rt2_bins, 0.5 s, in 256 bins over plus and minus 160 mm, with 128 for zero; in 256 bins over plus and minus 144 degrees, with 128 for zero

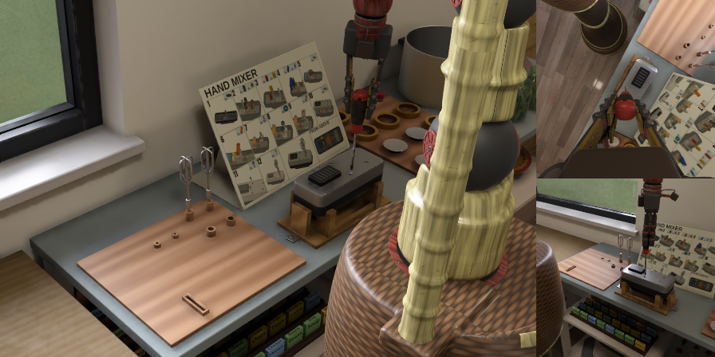R 434 -330 302, 0 0 -100, 88 47 0, 30. Base. Camera -334 888 1038, 53 -64 -55, -75 -66 5

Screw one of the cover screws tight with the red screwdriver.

0 128 128 120 128 128 132 253 128 128 128
